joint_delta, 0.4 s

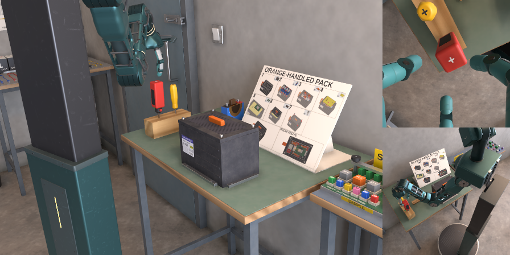R joints -33 28 111 -11 -101 -168, 474 232 268, -1 0 -100, -97 -26 1, 69, tips 0 -44 152, 37 21 152, -37 21 152. Torso joints 822. Base. Camera -684 -940 630, 71 61 -35, 63 -77 -7

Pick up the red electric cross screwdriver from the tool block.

R501463479496559512501t500501500i500500500m500500500 B500500500
